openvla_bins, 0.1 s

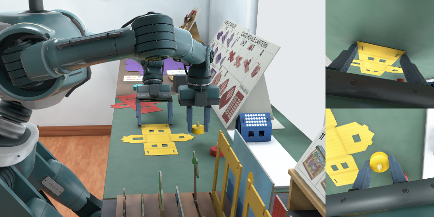R 102 54 1173, 0 95 31, 100 -3 8, 36. L -25 43 1322, 5 96 -26, 99 -3 10, 89. Base. Camera 462, 0 -95 -31

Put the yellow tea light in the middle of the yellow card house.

112 125 132 128 128 128 60 128 128 128 128 128 128 201 128 128 128
